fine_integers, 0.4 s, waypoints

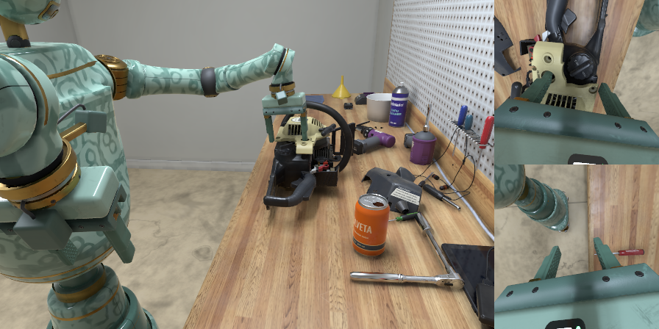R 352 -286 232, -5 33 -94, 98 18 1, 61. L 522 326 159, 9 0 -100, -98 15 -9, 85. Camera 606 -553 475, -21 89 -41, 98 20 -6
35202,-28614,23164,-18349,-21963,-3277,6051,52240,32575,15898,-19968,23323,-927,8522

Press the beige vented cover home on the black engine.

35171,-28628,23160,-18362,-21952,-3260,6051,52228,32614,14824,-19891,23207,-807,6981
